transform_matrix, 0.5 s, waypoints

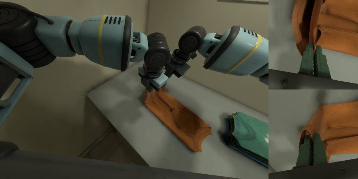R 586 -122 932, 13 17 -98, -69 -69 -21, 4. L 502 -40 932, 20 -6 -98, -70 -71 -10, 4. Base. Head 6 49. Camera 210 8 1254, 66 7 -75, 10 -99 0
right matrix: 0.708 -0.693 0.134 0.586 -0.706 -0.689 0.166 -0.122 -0.023 -0.213 -0.977 0.932; gripper: 0.004
left matrix: 0.685 -0.701 0.198 0.502 -0.705 -0.707 -0.064 -0.040 0.185 -0.096 -0.978 0.932; gripper: 0.004
base: 0.000 0.000 0.000
head: 0.100 0.851

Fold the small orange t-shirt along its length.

right matrix: 0.714 -0.668 0.208 0.555 -0.699 -0.672 0.244 -0.154 -0.024 -0.320 -0.947 0.969; gripper: 0.006
left matrix: 0.680 -0.698 0.224 0.470 -0.711 -0.703 -0.032 -0.071 0.179 -0.137 -0.974 0.970; gripper: 0.006
